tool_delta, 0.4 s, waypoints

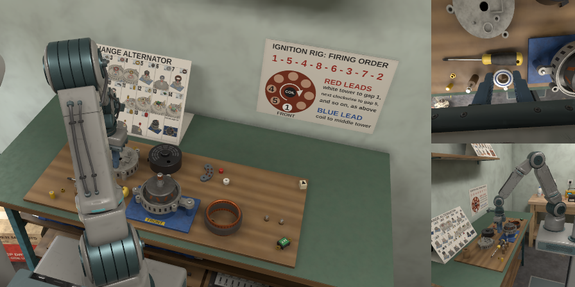R -271 943 955, 0 100 0, 97 0 -26, 31. Base. Camera 1087, 3 67 74, 100 -4 0

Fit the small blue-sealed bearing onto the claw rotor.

R477655444500500500489 B500500500
